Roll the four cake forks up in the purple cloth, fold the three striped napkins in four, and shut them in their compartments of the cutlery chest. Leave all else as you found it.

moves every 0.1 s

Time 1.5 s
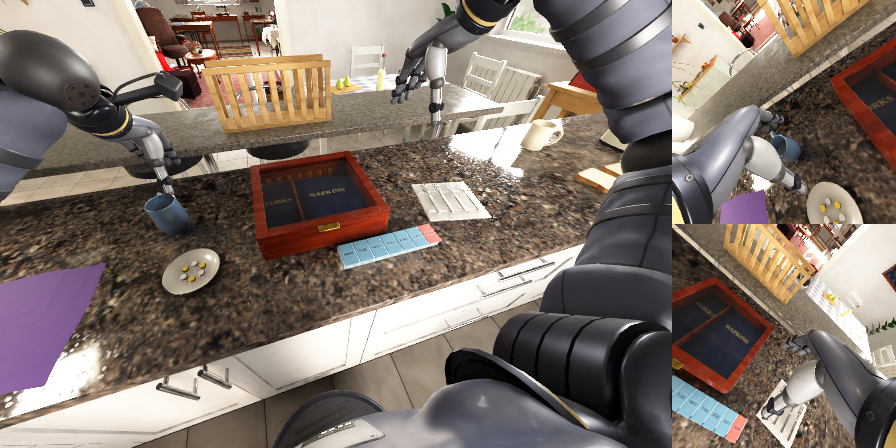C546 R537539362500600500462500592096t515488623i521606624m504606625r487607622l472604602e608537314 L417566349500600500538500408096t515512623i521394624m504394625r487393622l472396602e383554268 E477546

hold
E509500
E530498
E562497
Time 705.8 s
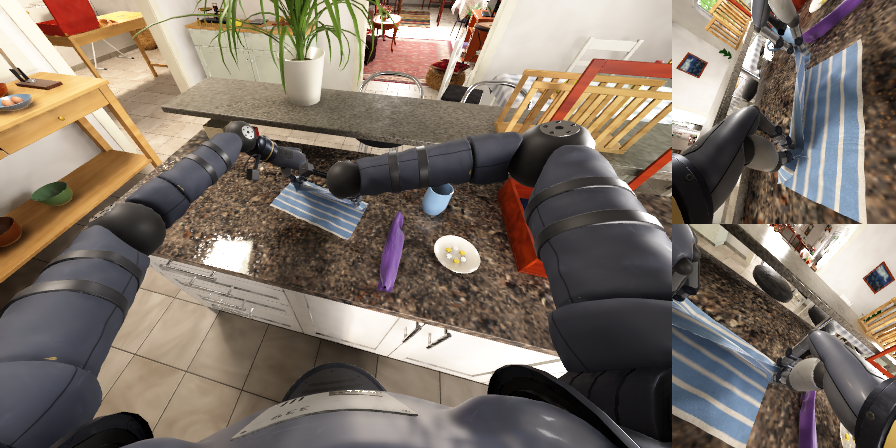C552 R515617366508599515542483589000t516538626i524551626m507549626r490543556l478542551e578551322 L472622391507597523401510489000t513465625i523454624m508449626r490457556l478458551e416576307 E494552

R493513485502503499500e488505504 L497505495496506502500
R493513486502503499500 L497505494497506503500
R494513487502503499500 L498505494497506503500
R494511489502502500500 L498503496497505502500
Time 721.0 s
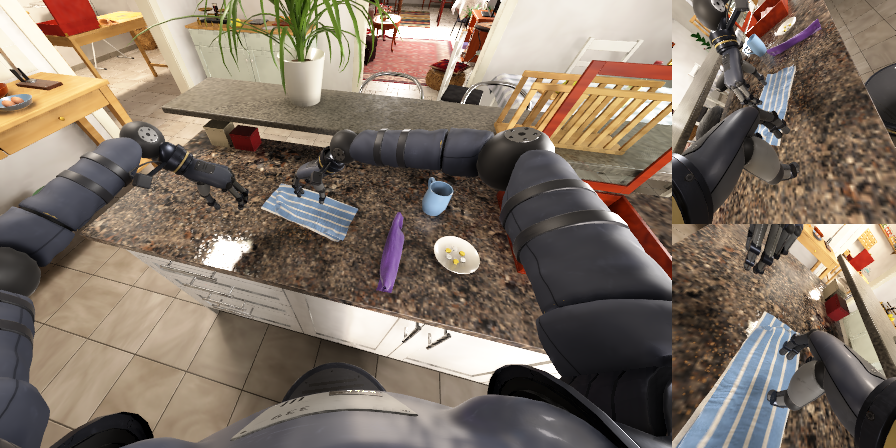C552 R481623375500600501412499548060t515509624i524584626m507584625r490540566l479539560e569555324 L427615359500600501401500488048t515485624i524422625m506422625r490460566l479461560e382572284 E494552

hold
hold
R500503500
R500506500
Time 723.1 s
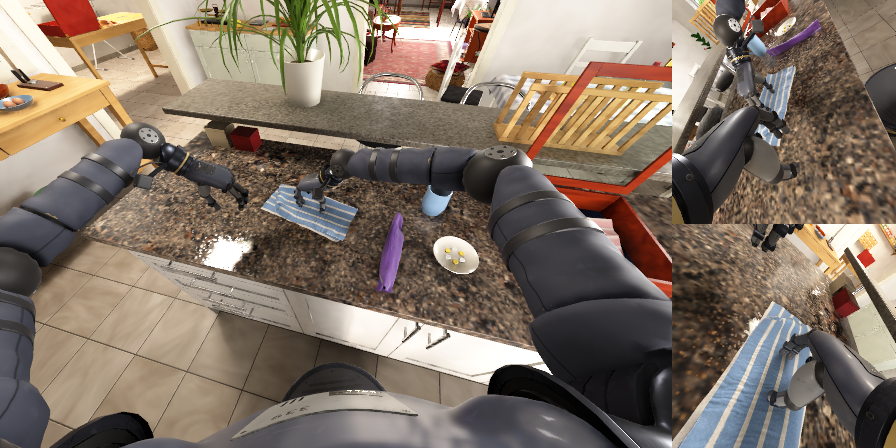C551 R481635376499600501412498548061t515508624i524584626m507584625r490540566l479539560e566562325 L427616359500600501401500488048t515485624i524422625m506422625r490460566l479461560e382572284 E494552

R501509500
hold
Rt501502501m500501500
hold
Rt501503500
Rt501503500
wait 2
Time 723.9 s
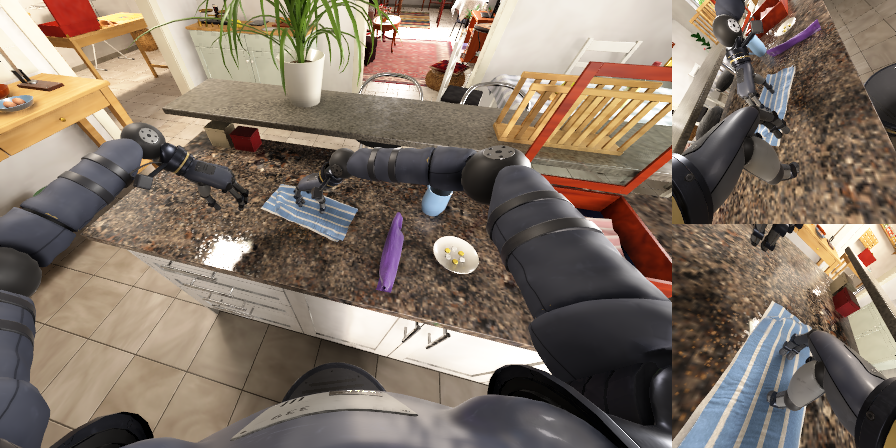C551 R481635376499600501412499548061t515508624i524584626m506584625r490540566l479539560e566562325 L427616359500600501401500488048t515485624i524422625m506422625r490460566l479461560e382572285 E494552

Rt500510500i500492499m500492500
Rt500513500i500489499m500488500
Rt500509500i500493500m500492500
Ri499500500m499500500l500500499
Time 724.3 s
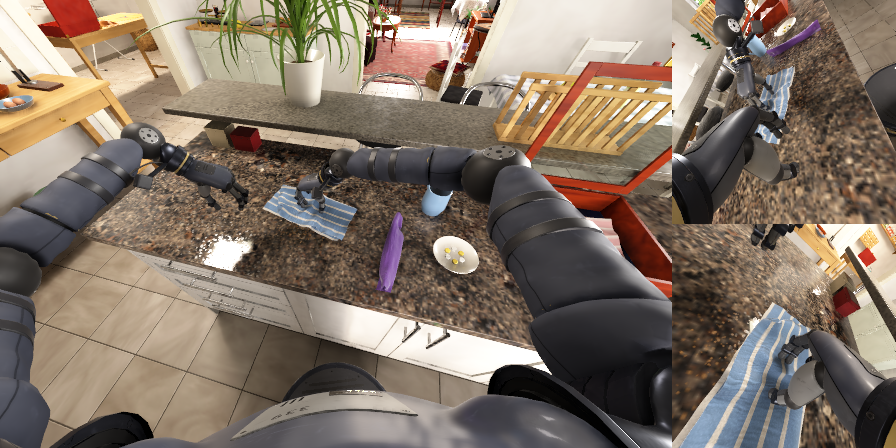C551 R481635376499600501412499548048t514512624i524575625m506575625r490540566l479539560e566562325 L427615359500600501401500488048t515485624i524422625m506422625r490460566l479461560e382572285 E494552

Rt501512499i500499500m500499499r500500497l500500497
Rt501513499i500497500m500498499l501500497
Rr500500497
Rt501510499i500496500m500497500r500500497l501501497
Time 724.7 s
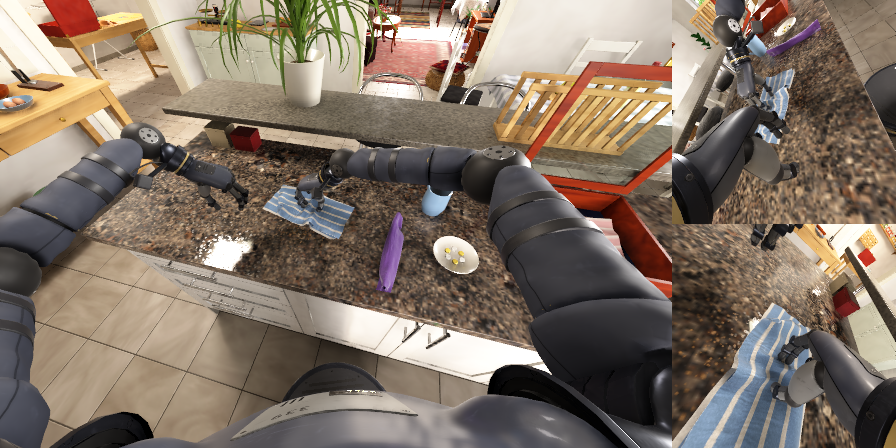C551 R481635376499600501412499548037t515522623i524574625m506574624r490540563l479539557e566562325 L427615359500600501401500488048t515485624i524422625m506422625r490460566l479461560e382572284 E494552

R501509499t501508499i500496499m500496500
Ri500495500m500496500r500500497
Rt501505500m500497500r500500497l500500498
Rt501504500i499496500m500497500l500500498
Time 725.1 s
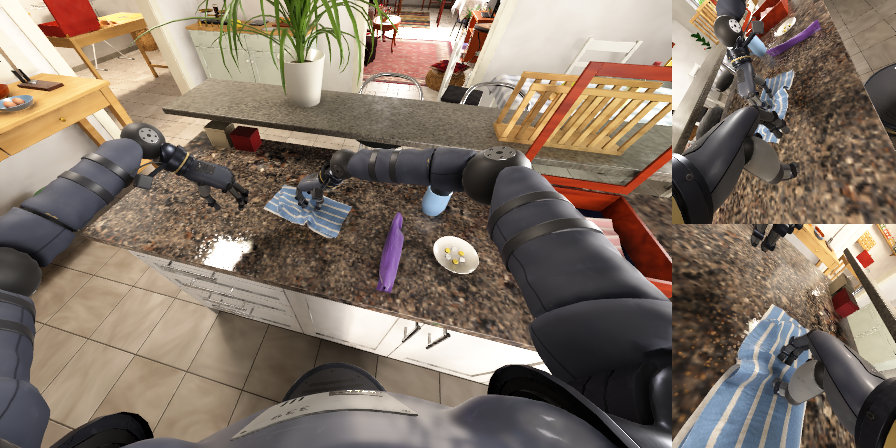C551 R480635376498600501412498548026t515528623i524570625m506569624r490540559l479540554e566562325 L427615359500600501401500488048t515485624i524422625m506422625r490460566l479461560e382572284 E494552

Rt501502501r500501497l500500498
R502509499t500500501i500497500l500501498
Rt500498501r500502500l500501499
Rm500500501l500500501
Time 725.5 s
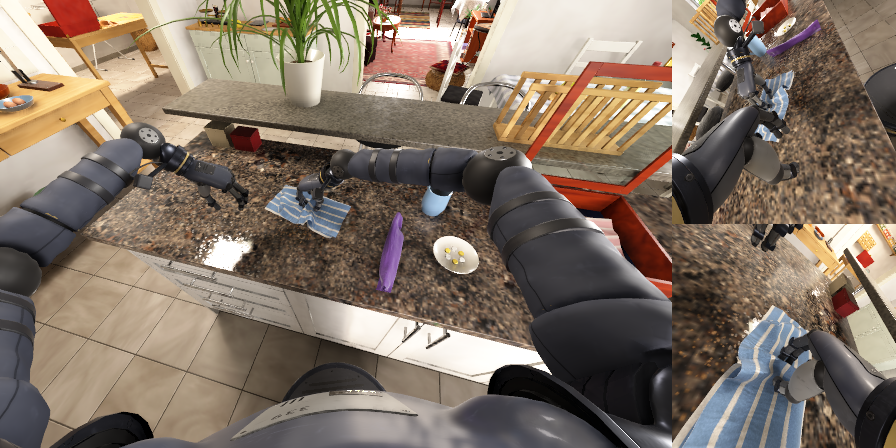C551 R481635376498600501412498548023t515530623i523568625m506568624r490541558l478541552e567562325 L427615359500600501401500488048t515485624i524422625m506422625r490460566l479461560e382572285 E494552

R501510500r500500503l500499503
Rt500496501r500500503
Rr500499503l501499503
R501509499t500500501i500498500m500499500
Rt500505499i500496499m500497499r499500499l500501500
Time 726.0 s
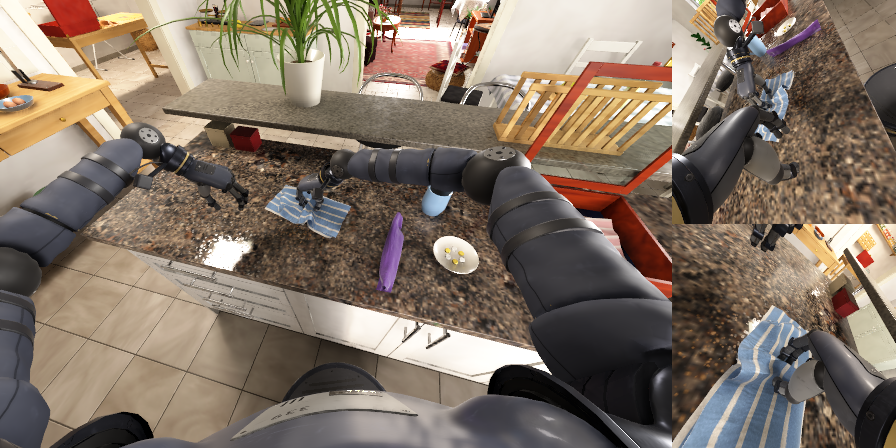C551 R480635376498600501412498548023t515530623i523567625m506567625r490541561l479539556e566562325 L427615359500600501401500488048t515485624i524422625m506422625r490460566l479461560e382572285 E494552

R502508499r499500497l500501498
Rt501506499i500496499m500497499
R501507500r500501497l501501498
Rm500498500l500501498
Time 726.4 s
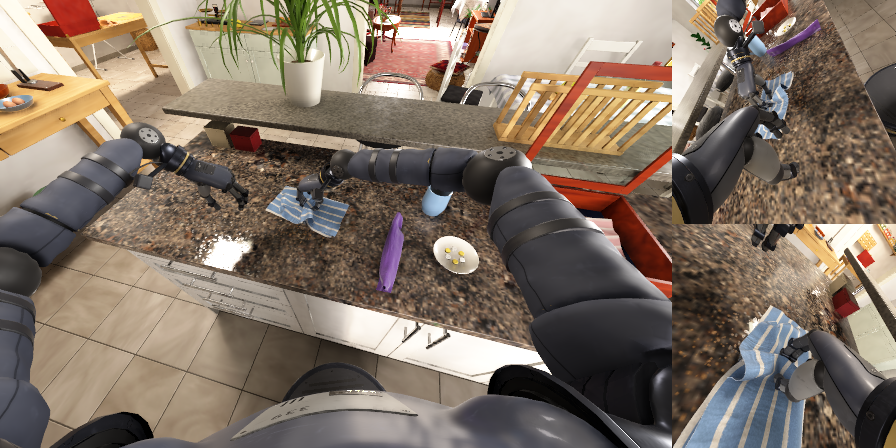C552 R481635376498600501412498548014t516535622i524563624m506564624r490541559l478541554e567562324 L427616359500600501401500488048t515485624i524422625m506422625r490460566l479461560e382572284 E494552

Rr500501498l500501498
Rt500501500i499498500m500498500r500501498
R501507500t500502500l500500499
Rr500501499
Ri500498500m500499500
Rt500502500m500499500
Rm500498500
Ri500498500
hold
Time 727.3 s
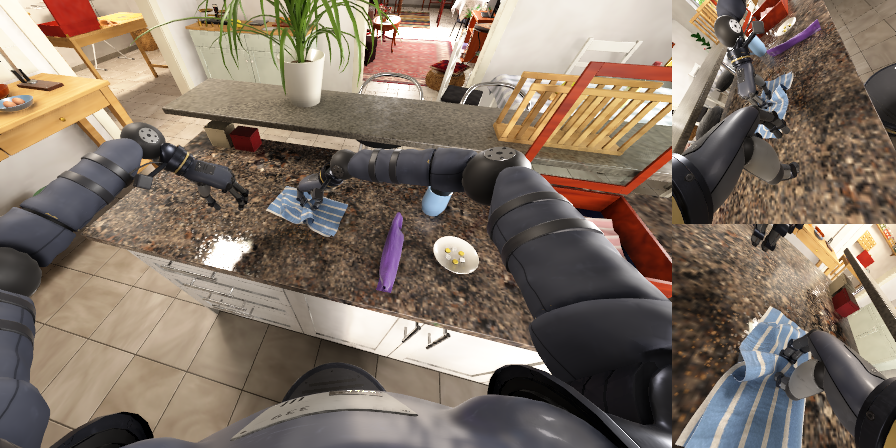C551 R481636376498600501412498548007t515538622i523560624m506560624r490543556l478541551e567563325 L427615359500600501401500488048t515485624i524422625m506422625r490460566l479461560e382572284 E494552

Rt500502500
Rm500499500
Ri500499500
Ri500498500m500499500
Rt501501500m500499500
Rm500499500
Rt501502500m500499500
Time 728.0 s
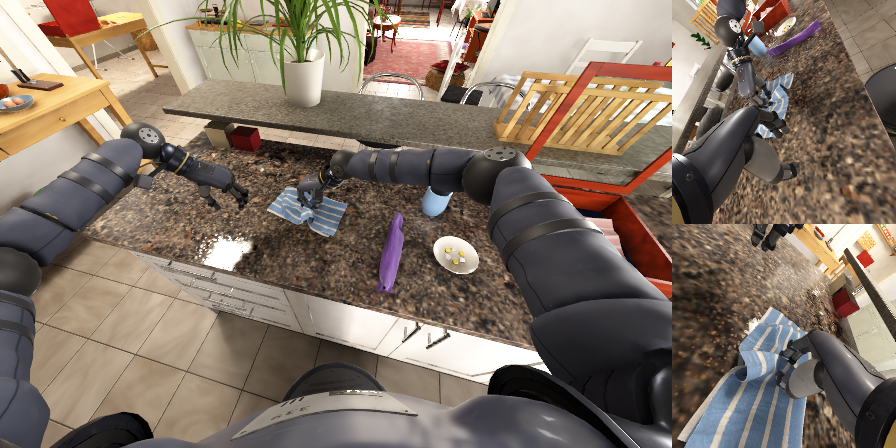C551 R481636376498600501412498548004t515539622i523558624m506559624r490543556l478541551e567563325 L427616359500600501401500488048t515485624i524422625m506422625r490460566l479461560e382572284 E494552

Rt501503499i500498500m500498499
Rt501508498i499496500m500496499
Rt501508497i499495499
Rt501508497m500496499
Rt501509497i500496499m499495498
hold
R502506499
R502504499i499495499
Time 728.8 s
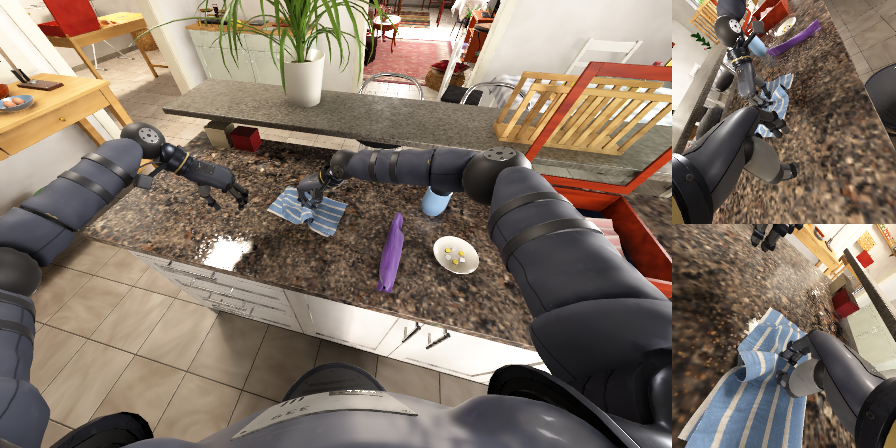C552 R481636376498600501412498548001t515541622i523556624m506557624r490543556l478541551e567563324 L427616359500600501401500488048t515485624i524422625m506422625r490460566l479461560e382572284 E494552

R501503499
R501501500t501509497
R501499500m500495498
R501497500
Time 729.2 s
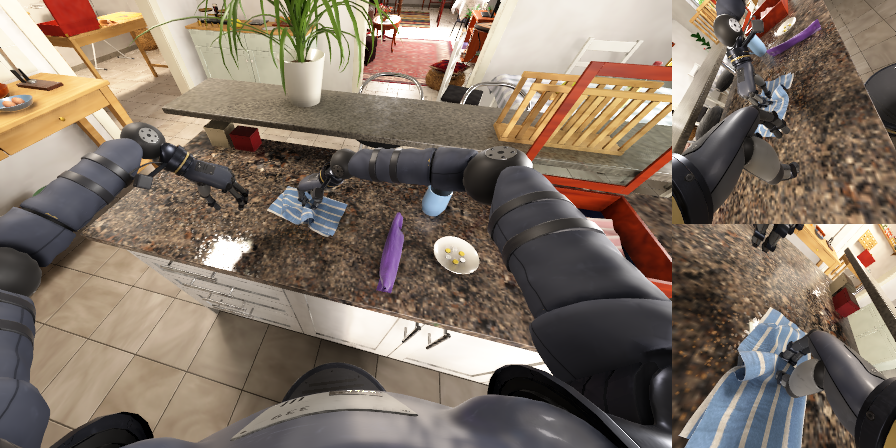C552 R481635376499600501412498548001t515541622i523556624m505556623r490543556l478541551e567562324 L427616359500600500401500488048t515485624i524422625m506422625r490460566l479461560e382572284 E494552

R501495500t501510496
R500494500i499494498m500495498
R500493500
R500493499
